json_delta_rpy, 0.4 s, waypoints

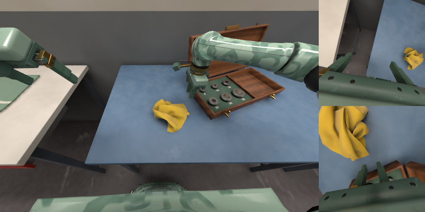R 521 -162 78, 1 2 -100, 100 8 1, 28. L 409 281 262, 34 0 -94, 0 -100 0, 110. Base. Camera 171 -2 443, 60 -2 -80, -4 -100 0

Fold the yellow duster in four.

{"right": {"position": {"x": -6.8, "y": 13.8, "z": 0.5}, "rotation": {"roll": -1.0, "pitch": 1.0, "yaw": 6.6}}, "left": {"position": {"x": -0.3, "y": -0.2, "z": 0.2}}, "base": {"forward": 0.0, "left": 0.2, "turn_left": 0.0}}
